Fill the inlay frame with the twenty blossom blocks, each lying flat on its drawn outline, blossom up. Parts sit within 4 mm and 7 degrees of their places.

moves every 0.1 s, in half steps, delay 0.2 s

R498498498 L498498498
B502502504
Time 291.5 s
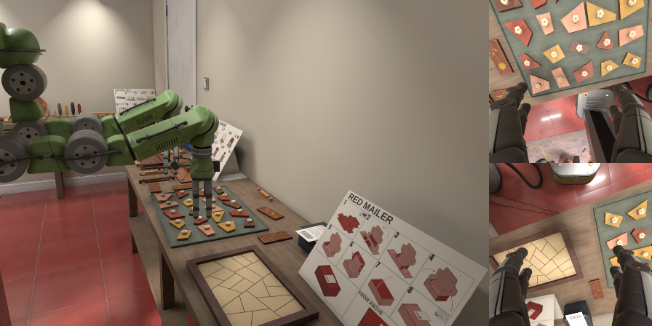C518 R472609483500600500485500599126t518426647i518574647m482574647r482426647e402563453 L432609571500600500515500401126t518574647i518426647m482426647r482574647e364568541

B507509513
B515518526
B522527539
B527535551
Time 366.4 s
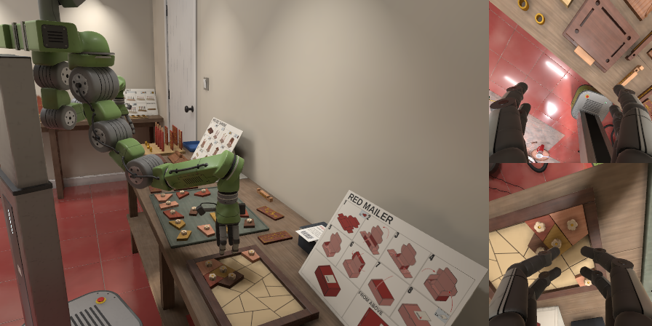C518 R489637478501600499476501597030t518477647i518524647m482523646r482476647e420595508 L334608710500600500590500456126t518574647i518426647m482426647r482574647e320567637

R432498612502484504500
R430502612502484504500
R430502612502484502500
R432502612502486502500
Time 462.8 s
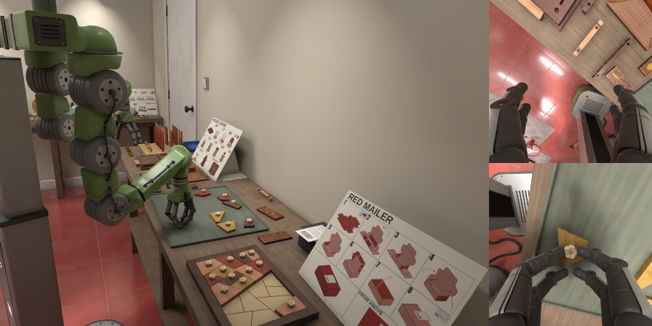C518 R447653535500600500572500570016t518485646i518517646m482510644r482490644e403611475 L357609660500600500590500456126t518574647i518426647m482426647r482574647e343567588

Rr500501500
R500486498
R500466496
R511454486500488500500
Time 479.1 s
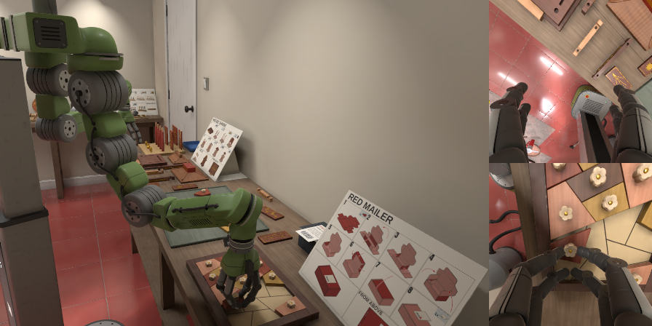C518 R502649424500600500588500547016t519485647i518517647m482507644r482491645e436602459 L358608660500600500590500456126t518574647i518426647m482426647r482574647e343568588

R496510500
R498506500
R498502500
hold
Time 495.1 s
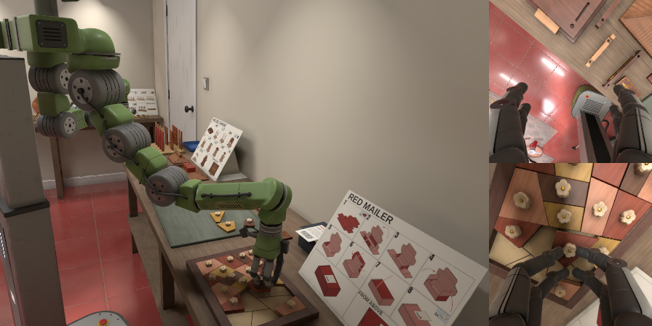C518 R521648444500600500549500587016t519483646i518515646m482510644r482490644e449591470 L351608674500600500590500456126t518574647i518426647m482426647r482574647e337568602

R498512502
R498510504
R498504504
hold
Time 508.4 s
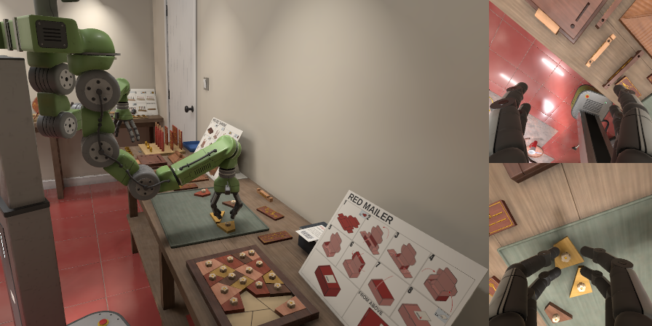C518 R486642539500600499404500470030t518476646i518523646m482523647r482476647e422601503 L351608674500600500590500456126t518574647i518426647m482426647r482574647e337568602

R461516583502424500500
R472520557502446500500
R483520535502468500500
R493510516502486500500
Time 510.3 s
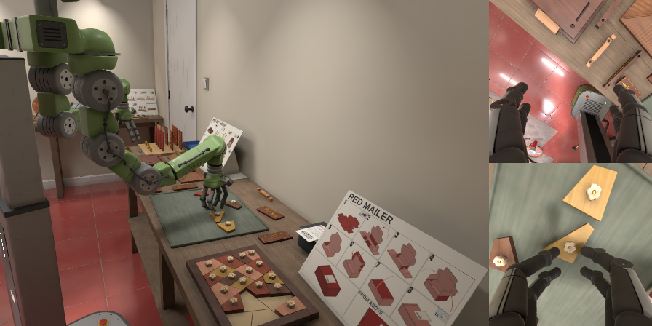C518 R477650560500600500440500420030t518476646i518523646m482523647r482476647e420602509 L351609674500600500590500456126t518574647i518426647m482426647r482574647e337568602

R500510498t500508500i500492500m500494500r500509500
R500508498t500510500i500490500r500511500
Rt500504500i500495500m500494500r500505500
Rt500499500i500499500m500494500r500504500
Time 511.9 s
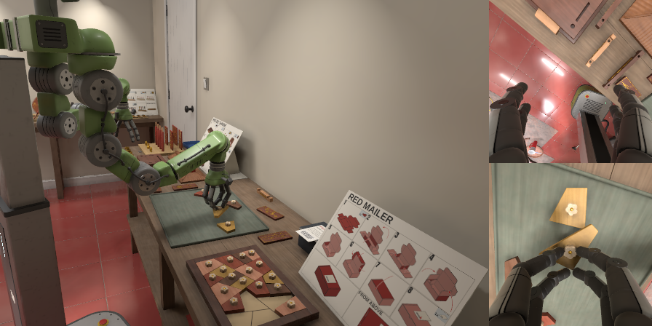C518 R483642545500600501409500459017t518484646i518516646m482510644r482492644e420601504 L351609674500600500590500456126t518574647i518426647m482426647r482574647e337568602

R538500395498602502500
R540498395498602500500
R540498395498602500500
R538500395498602500500
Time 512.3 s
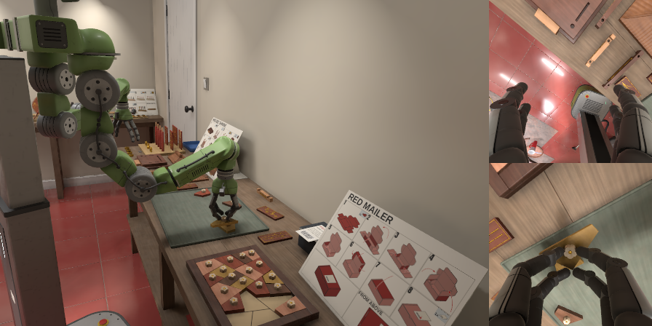C518 R491642522500600501406500534017t518484646i518516646m482510644r482492644e422603498 L351609674500600500590500456126t518574647i518426647m482426647r482574647e337568602

R538500393498600500500
R538500395498600500500
R538500395498602500500
R538498395498602500500
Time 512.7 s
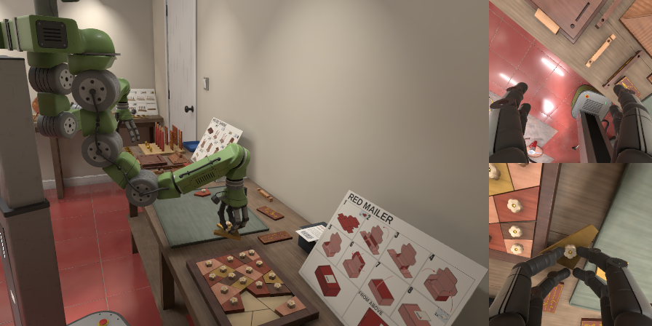C518 R499642503500600500448499585017t518484646i518516646m482510644r482492644e427603492 L351608674500600500590500456126t518574647i518426647m482426647r482574647e337568602

R538498395498600500500
R538498395498600498500
R538498397498602498500
R536498397500602500500
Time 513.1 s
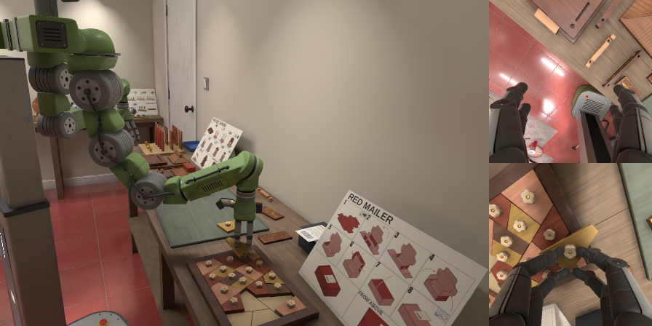C518 R509642477499600500531500595017t518484646i518516646m482510644r482492644e436602485 L351608674500600500590500456126t518574647i518426647m482426647r482574647e337568602

R536498397500602500500
R538498397498600498500
R538498397498600498500
R536498399498598498500
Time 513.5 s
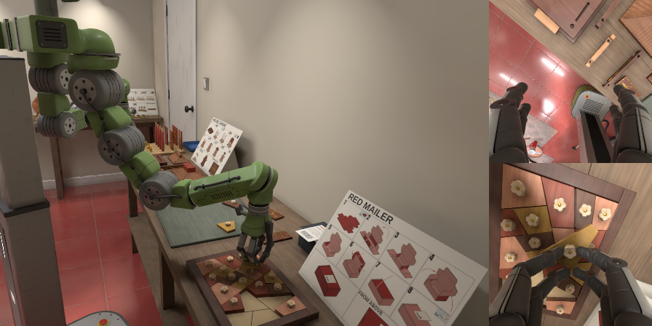C518 R516643457499600501584500554017t518484646i518516646m482510644r482492644e445596475 L351608674500600500590500456126t518574647i518426647m482426647r482574647e337568602

R531502409498590498500
R527506425498576498500
R520510447498554498500
R511508468498532498500
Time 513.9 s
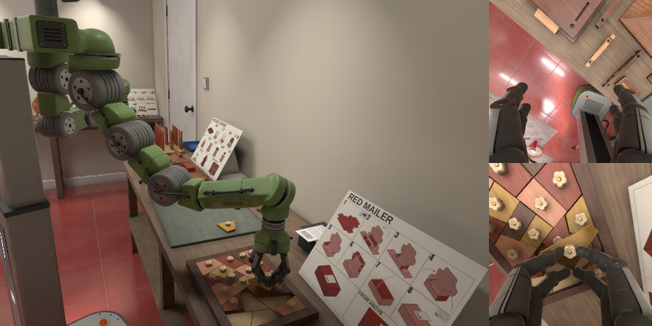C518 R525644435499600501598501481017t518484646i518516646m482510644r482492644e454586465 L351608674500600500590500456126t518574647i518426647m482426647r482574647e337568602

R504504488498514498500
hold
hold
hold
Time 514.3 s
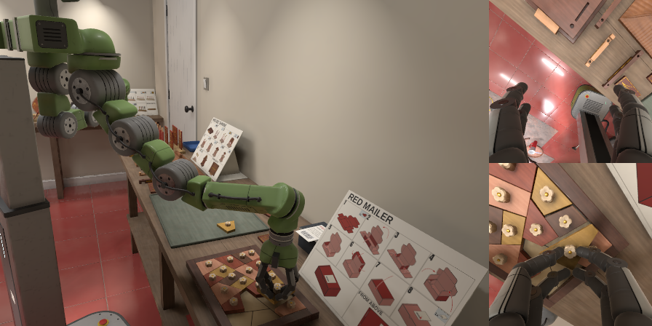C518 R527646430499600500594501466017t518484646i518516646m482510644r482492644e457583462 L351608674500600500590500456126t518574647i518426647m482426647r482574647e337568602

hold
hold
R496498502
hold
hold
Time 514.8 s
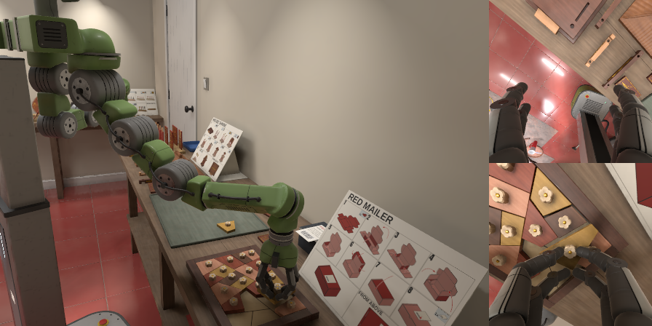C518 R527645431500600500594500467017t518484646i518516646m482510644r482492644e456583463 L351608674500600500590500456126t518574647i518426647m482426647r482574647e337568602

R498496502
hold
hold
R496506500
R496514500
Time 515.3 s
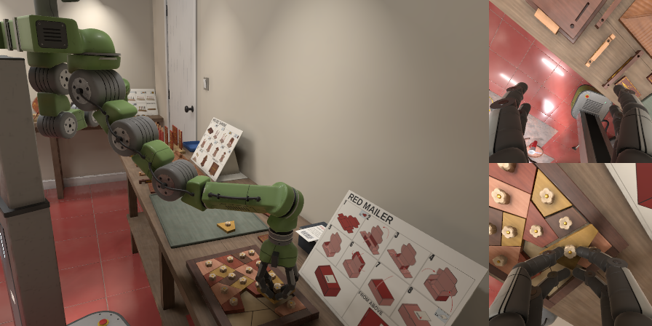C518 R527645431500600500594500467017t518484646i518516646m482510644r482492644e456583463 L351608674500600500590500456126t518574647i518426647m482426647r482574647e337568602

R496514500
R498510498
R498508500
R498508500i500498500m500501501r500499501
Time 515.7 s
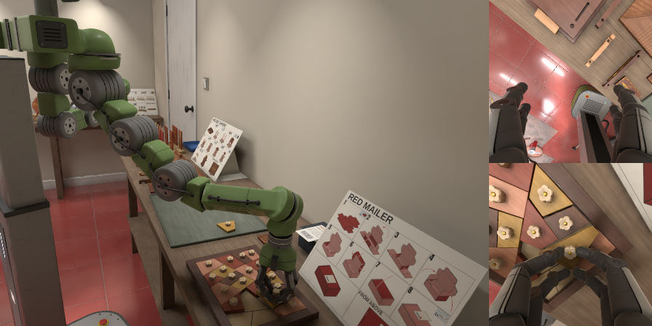C518 R526649431500600500594500467012t519485646i518514645m482510644r482492644e456583463 L351608674500600500590500456126t518574647i518426647m482426647r482574647e337568602

R498510500
R500510500t500505498r500500501
R502508500t500502500i500498499
R502504500
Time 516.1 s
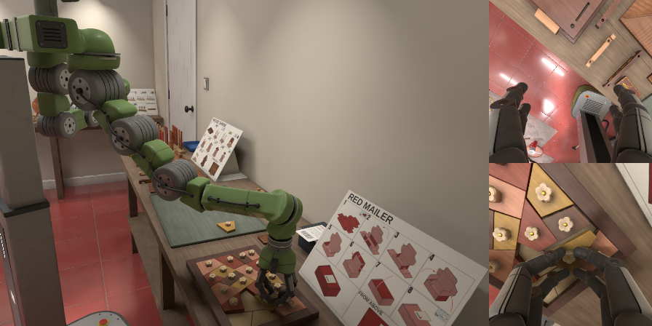C518 R526651431500600500594500467009t519487645i518512645m482512645r482491645e456583463 L351608674500600500590500456126t518574647i518426647m482426647r482574647e337568602

R500502498
Ri500499500m500499500
Rt500503499i500498500
Rt500504499m500498499r500501499
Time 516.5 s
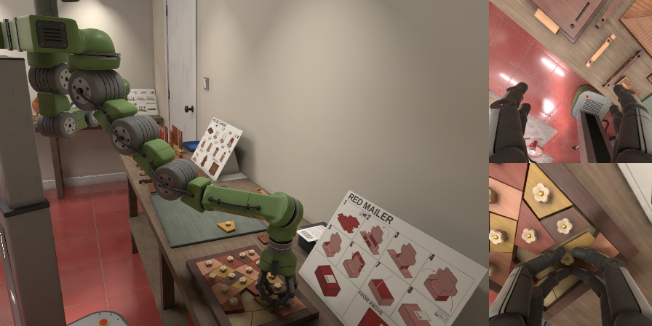C518 R527652432500600500594500467008t519486646i518510645m482511645r482491645e457583463 L351608674500600500590500456126t518574647i518426647m482426647r482574647e337568602

R498498500i500498500m500498499r500502499
hold
Rt499504499i500498500m500498500r500502500
Rt499504499i500498499m500498500r500502500
Ri500498499
Rt500505499m500498500
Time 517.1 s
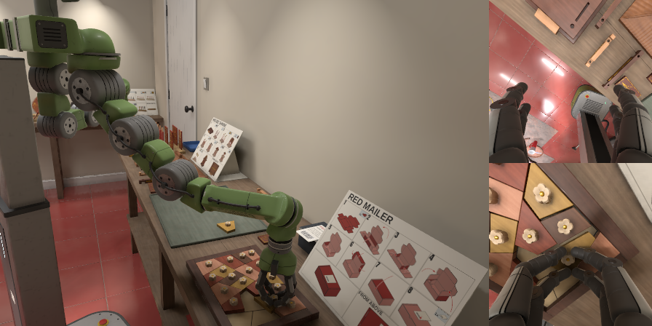C518 R527652432500600500594500467004t518488646i518508644m482509644r482494644e456583463 L351608674500600500590500456126t518574647i518426647m482426647r482574647e337568602

Rt500502499i500501500m500501500r500499500
Rt500497500i500507502m500507501r500492501
Rt500492500i500513502m500512502r500486502
Rt500491501i500513502m500512502r500486502
Rt500492500
Rt500494500
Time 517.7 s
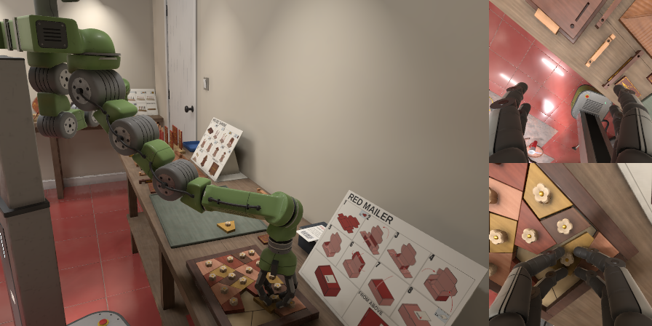C518 R527652431500600500594500467020t519482646i518517646m482518646r482483646e457583463 L351608674500600500590500456126t518574647i518426647m482426647r482574647e337568602

Rm500503500r500497500
R498500500t500500501i500502500
Rt500502500
Rt500502500
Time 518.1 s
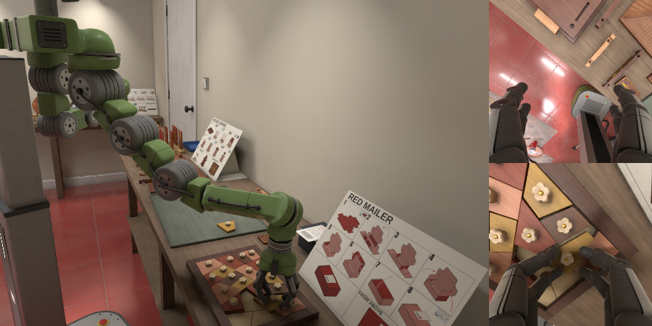C518 R527652431500600500594500467029t519476647i518521646m482522646r482478646e457583463 L351608674500600500590500456126t518574647i518426647m482426647r482574647e337568602

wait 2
R498478500m500500501
R496460500t500499500i500502500m500502500r500499500
R494466496m500501500
R490486492500498500500
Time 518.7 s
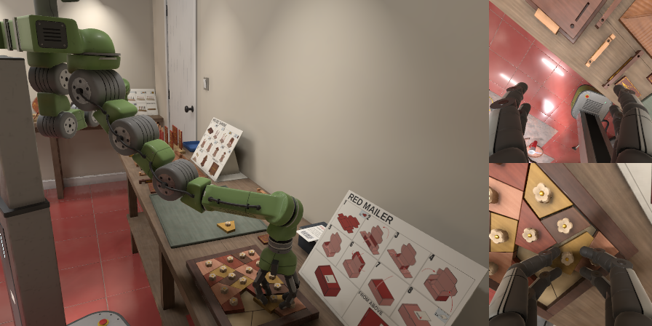C518 R527647431500600500594500467029t519478646i518523646m482523647r482478646e456584463 L351608674500600500590500456126t518574647i518426647m482426647r482574647e337568602

R490496490
R490500490502498500500
R490498490
R492498494
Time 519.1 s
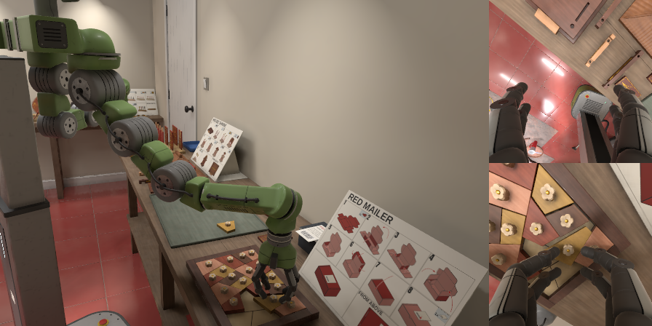C518 R525646429500600500595500468031t519477647i518524646m482523646r482477646e455584462 L351608674500600500590500456126t518574647i518426647m482426647r482574647e337568602

hold
hold
hold
R498508500
R498518500498498500500
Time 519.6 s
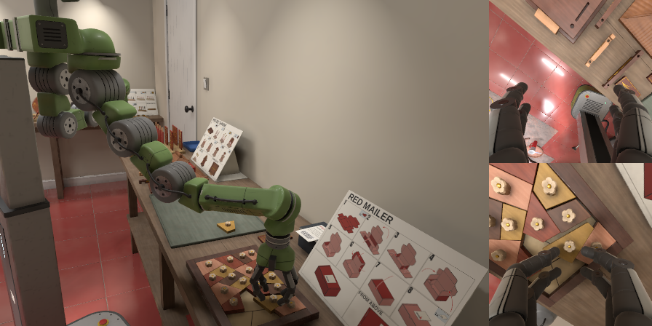C518 R525646429500600501595500468031t519477647i518524646m482523646r482477646e455584462 L351608674500600500590500456126t518574647i518426647m482426647r482574647e337568602

R496520500
R496516500t500503500i500498500m500498500r500502500
R498512500t500508500i500492500m500492500r500508500
R498506500t500503500i500497500m500498500r500502500
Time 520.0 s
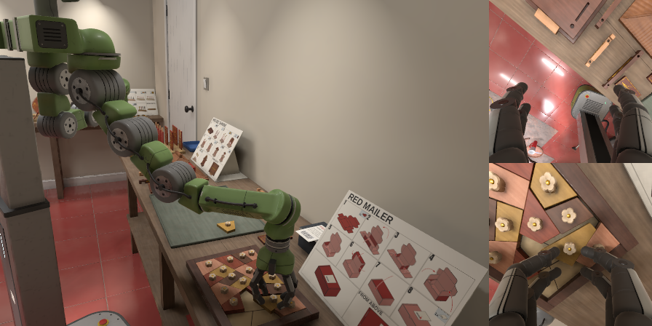C518 R524651429500600500595500469030t519477647i518524646m482523646r482477646e455584462 L351608674500600500590500456126t518574647i518426647m482426647r482574647e337568602

Rt500504498i500494498m500493498r500507498
Rt500504498i500494498m500493498r500506498
Rt500505499i500493498m500492498r500507498
R498498500i500495499m500495499
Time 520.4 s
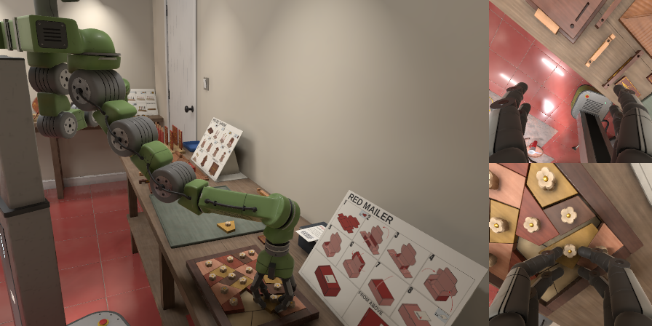C518 R524652429500600500595500469019t519483645i518518645m482516645r482484645e455584462 L351608674500600500590500456126t518574647i518426647m482426647r482574647e337568602

hold
Rt500504499i500495499r500502500
Rt500505499m500499500
hold
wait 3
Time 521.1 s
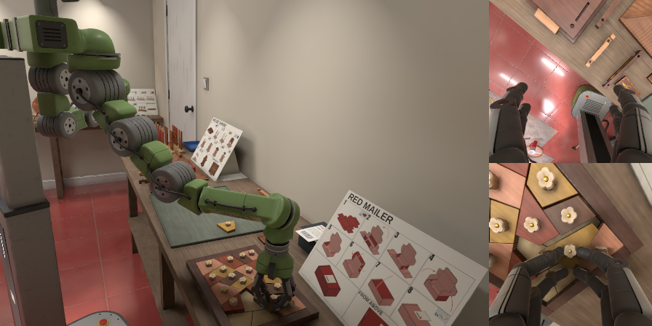C518 R524652429500600500595500469017t519484646i518517646m482511644r482489644e455584462 L351608674500600500590500456126t518574647i518426647m482426647r482574647e337568602

R498500498
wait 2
R498476500
R498454500
R502454502
R502468504500502500500
R504486506
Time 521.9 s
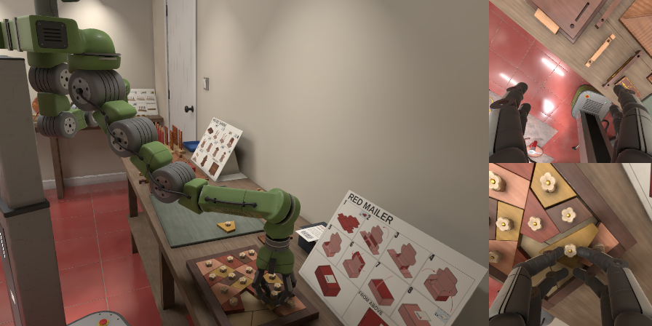C518 R525646428500600500595500469017t519484646i518517646m482511644r482489644e455584462 L351608674500600500590500456126t518574647i518426647m482426647r482574647e337568602

R504502506
R502510504
R502510502
hold
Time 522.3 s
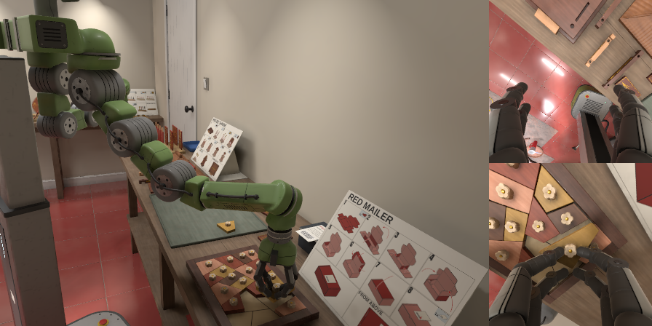C518 R526645430500600500595500468017t519484646i518517646m482511644r482489644e456584462 L351608674500600500590500456126t518574647i518426647m482426647r482574647e337568602

hold
hold
hold
R496506502500498500500
R496516502
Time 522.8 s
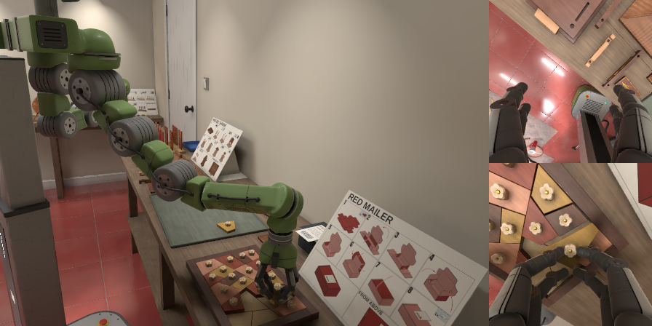C518 R526645430500600500595500468017t519484646i518517646m482511644r482489644e456583462 L351608674500600500590500456126t518574647i518426647m482426647r482574647e337568602

R496516500500498500500
R498510500
R498508500
R496508500
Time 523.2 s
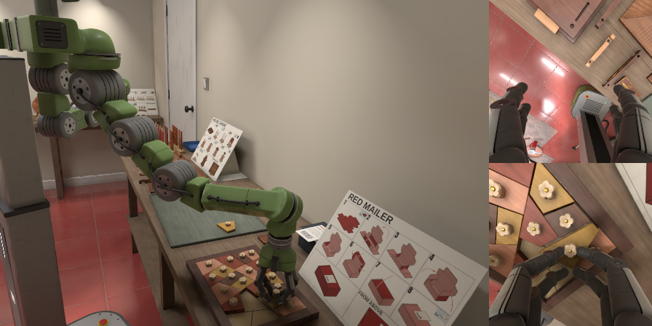C518 R526649430500600500595500469017t519484646i518517646m482511644r482489644e456583463 L351608674500600500590500456126t518574647i518426647m482426647r482574647e337568602

R498508500500500498500
R500508502
R500506502
R500504502
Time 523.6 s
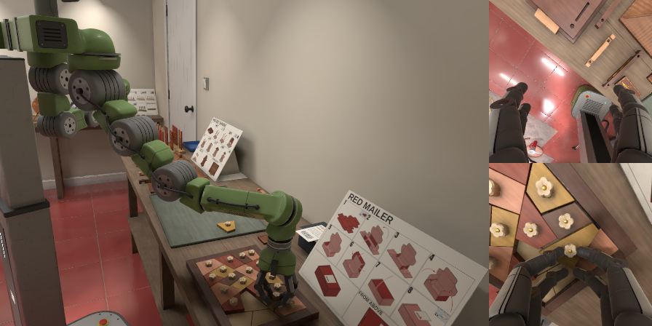C518 R526651430500600500595500469017t519484646i518517646m482511644r482489644e456584463 L351608674500600500590500456126t518574647i518426647m482426647r482574647e337568602

hold
R498500500
hold
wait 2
R498500502t500503499i500496499
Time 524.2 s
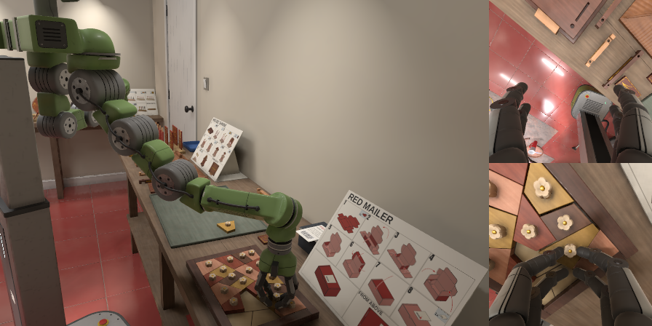C518 R527652431500600500595500470019t519483646i518518646m482512644r482488644e456583463 L351608674500600500590500456126t518574647i518426647m482426647r482574647e337568602

Rt500501500i500499500
Rt500499500i500501500m500501500r500499500
R498500500t500498500i500501500m500502500r500498500
Rt500498500i500502500m500503500r500497500
Rt500497500i500503500m500503500r500497500
Rt500495500i500504500m500504500r500496500
Ri500502500
Rt500495500
Rt500497501
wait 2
R498476500i500499500
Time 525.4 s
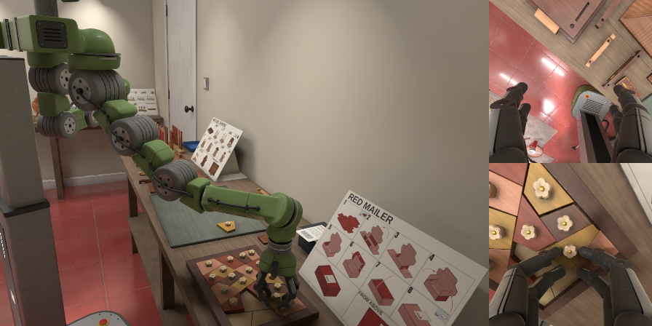C518 R527652431500600500595500469027t519478646i518521646m482516644r482484644e456583463 L351608674500600500590500456126t518574647i518426647m482426647r482574647e337568602

R496454504t500497501i500501500m500504501r500497501
R493452526500494500500t500499500i500502500m500505501r500495501
R488464554500486500500m500506502r500494502
R485480588500480500500
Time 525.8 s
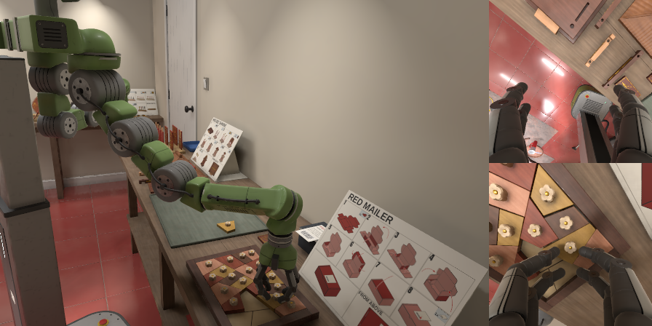C518 R526645433501600500596499471029t519476647i518521646m482519645r482482645e455585464 L351608674500600500590500456126t518574647i518426647m482426647r482574647e337568602

R480492613500474502500m500503501r500497501
R477498625500472502500
R477498625502472502500
R476498623502472502500r500499500
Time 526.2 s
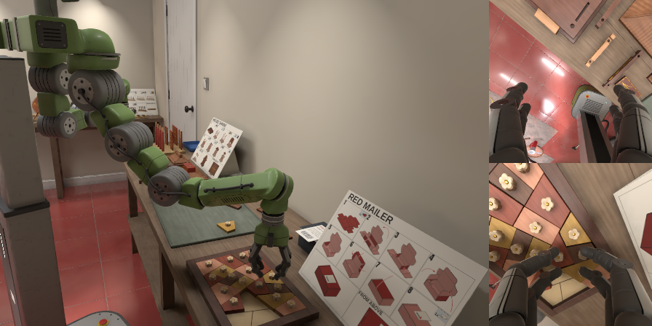C518 R522642458501600499600499491030t519476647i518523646m482523646r482477646e449594476 L351608674500600500590500456126t518574647i518426647m482426647r482574647e337568602

R476500623502470500500
R478500623500470500500
R478498623500472502500
R477500625502472502500
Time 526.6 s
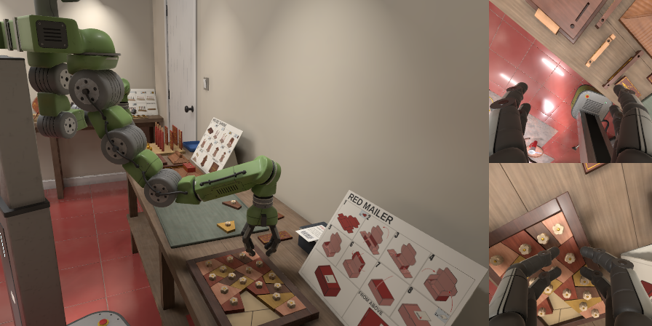C518 R517642482501600499599499510030t519476647i518523646m482523646r482477646e442599487 L351608674500600500590500456126t518574647i518426647m482426647r482574647e337568602

R478500623502472500500
R478498621502470500500
R476500621502472500500
R478500621502472500500
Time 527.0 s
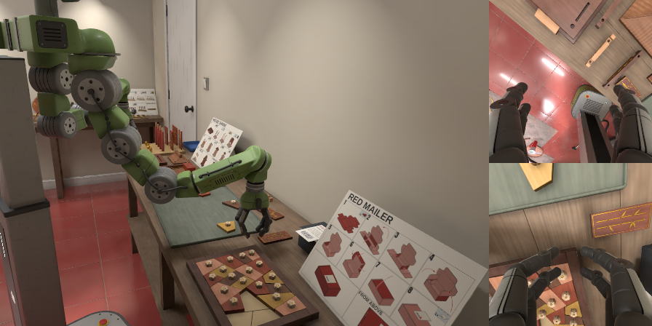C518 R512642512501600499594500534030t519476647i518523646m482523646r482477646e439600497 L351608674500600500590500456126t518574647i518426647m482426647r482574647e337568602

R478498621502472500500
R478498621502472502500
R478498621502472500500
R478498621502472500500
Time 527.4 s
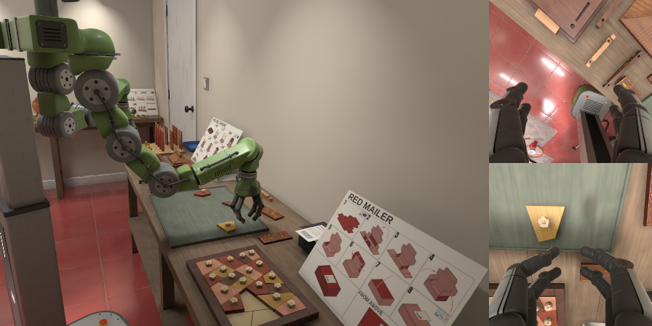C518 R507643539500600499585501553030t519476647i518523646m482523646r482477646e439599507 L351608674500600500590500456126t518574647i518426647m482426647r482574647e337568601

R478498621502472500500
R480500621502472500500
R480502617502472500500
R480508605502474498500
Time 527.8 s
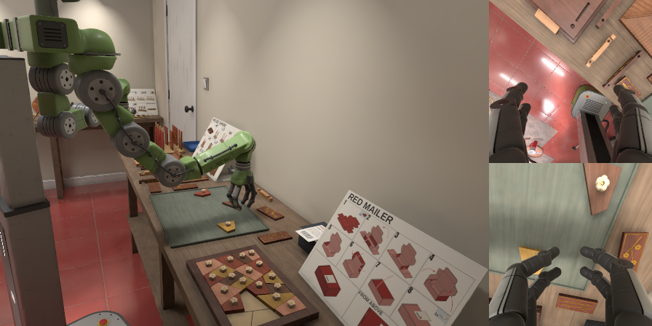C518 R502643566500600499572501570030t519476647i518523646m482523646r482477646e441594520 L351609674500600500590500456126t518574647i518426647m482426647r482574647e337568601

R483516589502478498500
R490520562502486500500
R495516536504492500500
R497510514504496498500
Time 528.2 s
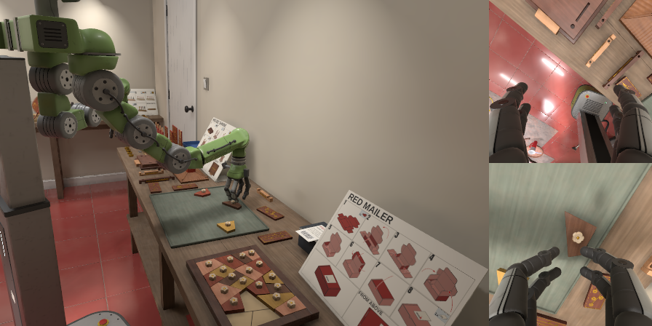C518 R499646583500600498562502579030t519476647i518523646m482523646r482477646e442587531 L351609674500600500590500456126t518574647i518426647m482426647r482574647e337568601

hold
hold
hold
hold
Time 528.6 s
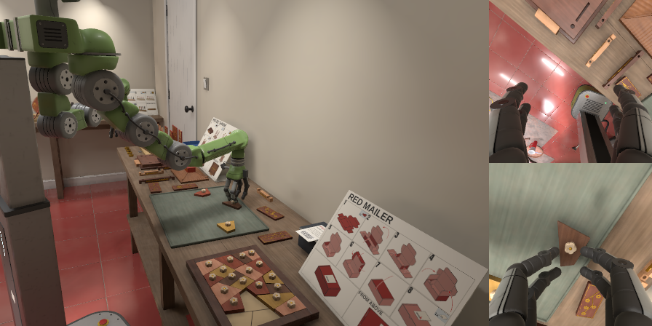C518 R499648585500600500560500580030t519476647i518523646m482523646r482477646e442587532 L351608674500600500590500456126t518574647i518426647m482426647r482574647e337568601

hold
R500498496
R502498494
hold
hold
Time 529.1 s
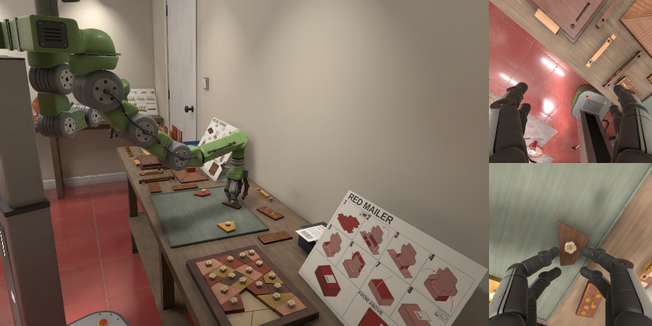C518 R499648585501600500560500580030t519476647i518523646m482523646r482477646e442587531 L351609674500600500590500456126t518574647i518426647m482426647r482574647e337568601

hold
R498508496
R498518496
R500520498
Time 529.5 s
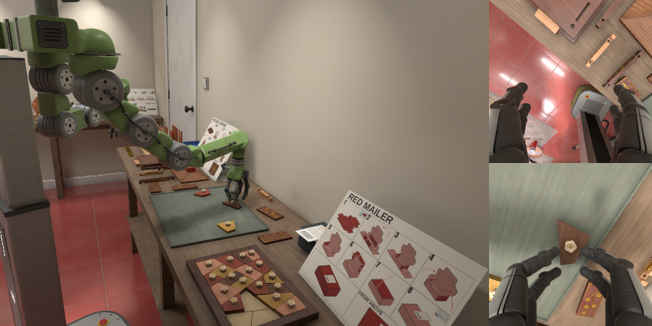C518 R499648584501600500560500580030t519476647i518523646m482523646r482477646e442587531 L351609674500600500590500456126t518574647i518426647m482426647r482574647e337568601

R500516498t500503500i500498501m500498500r500502500
R498512498t500509500i500493501m500492500r500508500
R498508498t500502500i500499500m500498500r500502500
Rt500505498i500493498m500492498r500508498
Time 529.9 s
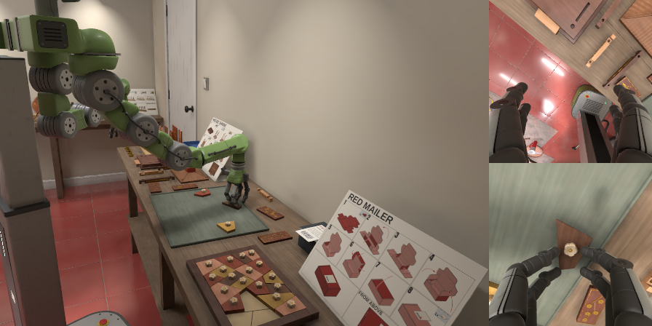C518 R499653584500600500560500580026t519479647i518521647m482521646r482478646e442587531 L351609674500600500590500456126t518574647i518426647m482426647r482574647e337568601

Rt500504500i500496500m500497500r500503500
Rm500496500r500504500
R500498496t500498501i500502501m500497501r500503501
Rt500502499i500497499m500499500r500501500
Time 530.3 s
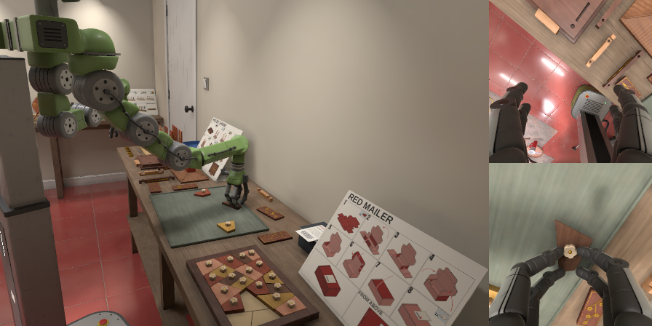C518 R499653584500600500560500580018t519484647i518517647m482515646r482484646e442587531 L351609674500600500590500456126t518574647i518426647m482426647r482574647e337568601

Rt500505498i500492497m500495498r500505498
hold
Rt500506498m500495498r500505498
R498496498
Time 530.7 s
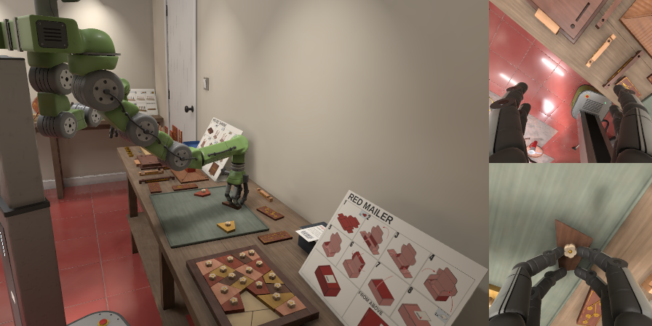C518 R499653584500600500560500580017t519484647i518517646m482512645r482488645e442587531 L351609674500600500590500456126t518574647i518426647m482426647r482574647e337568601

R498476498i500492498
R500454494500498500500
R501450470500484502500
R502458440500468502500
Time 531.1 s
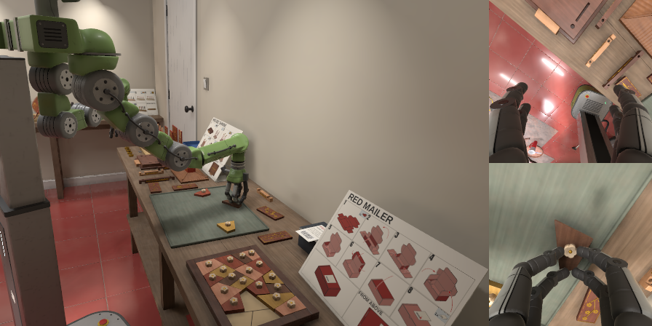C518 R499648584501600500560500580016t519484646i518516647m482509644r482491644e442587531 L351609674500600500590500456126t518574647i518426647m482426647r482574647e337568601

R503474406500448500500
R506488378500434500500
R507498368498426502500
R507500366498424502500
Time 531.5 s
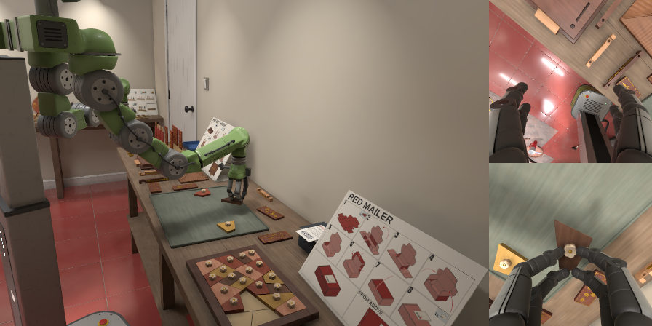C518 R500642566501600501528499596016t519484646i518516647m482509644r482491644e439595520 L351609674500600499590500456126t518574647i518426647m482426647r482574647e337568601

R507502368498426502500
R507500368498426500500e482522445
R507500366498424500500e482518447
R505500366496424500500e486512451
